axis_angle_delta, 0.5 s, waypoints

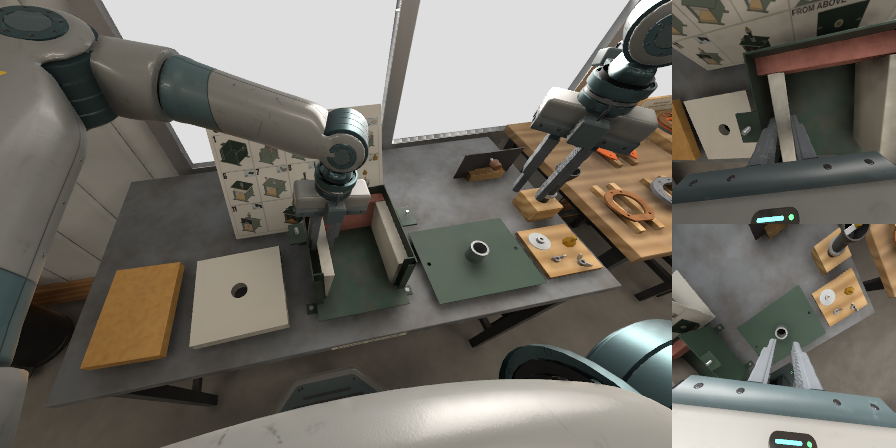R 404 -446 987, 1 0 -100, -67 -74 -1, 29. L 439 -43 862, 0 17 -99, 0 -99 -17, 24. Base. Camera 127 -16 1347, 59 -11 -80, -19 -98 0

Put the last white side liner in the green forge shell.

right position: 0.0 0.0 0.0
left position: 0.0 0.0 -0.2; rotation: 0.98 0.17 -0.03 0.2; gripper: 0.1
base: 0.0 0.0 0.0
